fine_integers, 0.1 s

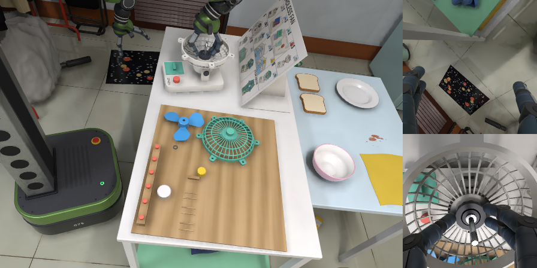R 625 -68 931, 7 0 -100, 100 -7 7, 41, tips 0 -29 146, 12 28 147, -12 29 146. L 420 308 719, 37 11 -92, -89 -25 -39, 126, tips 0 75 145, 12 -74 147, -12 -74 147. Base. Camera 258 -885 1578, 28 55 -79, 94 -32 11
62463,-6813,93116,22579,21135,758,4079,0,-2937,14562,1151,2786,14650,-1151,2918,14590,42011,30774,71922,-22351,16963,-3377,12610,0,7515,14545,1152,-7405,14655,-1152,-7404,14655,0,0,0

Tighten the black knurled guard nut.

62486,-6755,93111,27885,13806,570,3558,0,-2595,14537,1152,2595,14551,-1151,2791,14641,41999,30757,71932,-22331,16955,-3353,12610,0,7519,14542,1152,-7410,14652,-1151,-7410,14652,3,-10,-2
